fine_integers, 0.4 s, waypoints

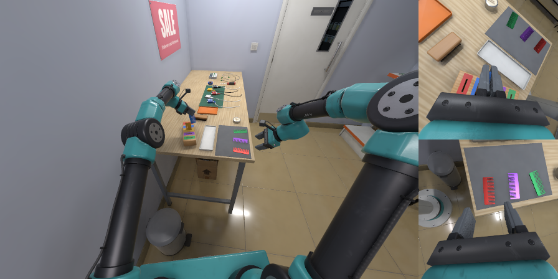R 573 -324 117, 38 55 -75, 92 -27 27, 58. L 853 27 153, 14 -74 -65, -96 -27 10, 3. Camera 53 -8 626, 74 -7 -67, -9 -100 0
57282,-32403,11700,-21298,-17657,-10163,5822,85307,2694,15262,19673,-14236,8021,282

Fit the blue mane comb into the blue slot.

57305,-32294,11723,-21274,-17646,-10204,5823,85144,5127,13862,18742,-17267,7087,0
